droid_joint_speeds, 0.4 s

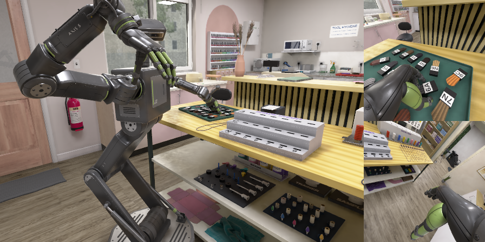R joints 55 109 -8 114 111 -92 20, 287 -423 352, 0 0 -100, 100 0 0, 96, tips 15 -12 123, 21 106 124, 4 106 125, -13 107 122, -28 104 102. L joints 98 118 -120 126 23 -69 141, 284 594 19, 54 9 -84, 18 -98 1, 27, tips 15 -18 124, 15 -76 125, 6 -44 74, -10 -40 66, -21 -39 60. Torso joints 392. Base. Camera 581 -987 421, -34 90 -28, 94 35 -2

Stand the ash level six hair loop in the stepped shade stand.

[0.00, 0.00, 0.00, 0.00, 0.00, 0.00, 0.00, 0.00, 0.000, 0.000, 0.000, 0.000, 0.000, 0.000, 0.000, 0.000, 0.000, 0.000, 0.000, 0.000, 0.000, 0.000, 0.000, 0.00, 0.00, 0.01, 0.00, 0.01, 0.00, -0.01, 0.79, 0.000, -0.011, 0.000, 0.000, 0.012, 0.000, 0.000, 0.000, 0.000, 0.000, 0.000, 0.000, 0.000, 0.000, 0.000, 0.000, 0.000, 0.000, 0.000]
